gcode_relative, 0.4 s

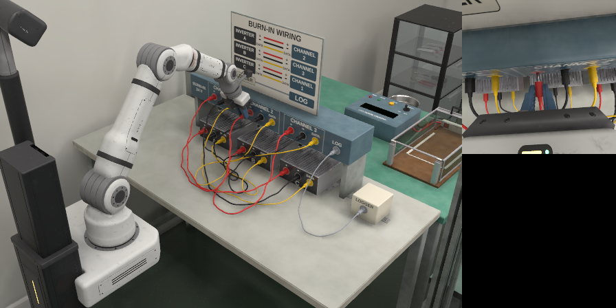R 748 85 197, 43 -1 -90, -2 -100 0, 14. Camera -623 -1156 1173, 61 59 -53, 69 -73 -1

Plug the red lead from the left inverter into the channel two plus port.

G91 G1 X17.0 Y-0.5 Z-0.4 A0.0 B0.0 C0.0 S0.0
